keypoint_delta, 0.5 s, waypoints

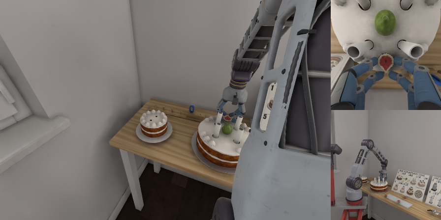R 287 393 523, 0 100 0, -94 0 35, 32, tips 18 -24 146, 18 25 147, -18 13 144, -18 -13 143. Base. Head -26 34. Camera 507, 0 57 82, 100 0 0

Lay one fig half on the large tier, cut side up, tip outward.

R500500500504500498496500501t500498500i500503500m500502500r500498500
